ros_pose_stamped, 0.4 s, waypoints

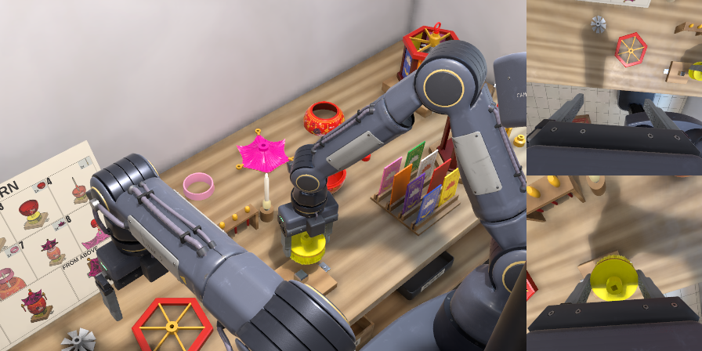R 426 -54 90, 0 -1 -100, -30 -96 1, 77. L 377 321 341, 0 0 -100, 0 -100 0, 110. Base. Camera -161 541 1160, 53 -44 -72, -64 -77 -1
right_pose: {position: {x: 0.4256, y: -0.0543, z: 0.0904}, orientation: {x: 0.989, y: -0.150, z: 0.002, w: 0.003}}
right_gripper: {position: 0.0768}
left_pose: {position: {x: 0.3767, y: 0.3208, z: 0.3406}, orientation: {x: -1.000, y: 0.000, z: 0.001, w: 0.000}}
left_gripper: {position: 0.1100}
base: {forward: 0.0000, left: 0.0000, turn_left: 0.000}

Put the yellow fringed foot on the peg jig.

right_pose: {position: {x: 0.4013, y: -0.0195, z: 0.0707}, orientation: {x: 0.987, y: -0.164, z: -0.001, w: 0.001}}
right_gripper: {position: 0.0660}
left_pose: {position: {x: 0.3772, y: 0.3200, z: 0.3401}, orientation: {x: -1.000, y: 0.000, z: 0.001, w: 0.000}}
